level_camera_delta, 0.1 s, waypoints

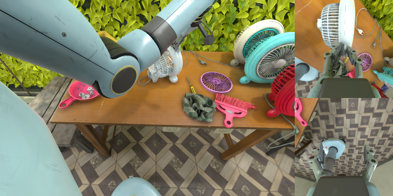R 489 279 52, 0 100 0, 68 0 -73, 104. L 119 280 517, -13 89 43, 79 -17 59, 13. Camera 515, 0 77 63, 100 0 0

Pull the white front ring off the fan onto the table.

R500500500 L497500497500503499487
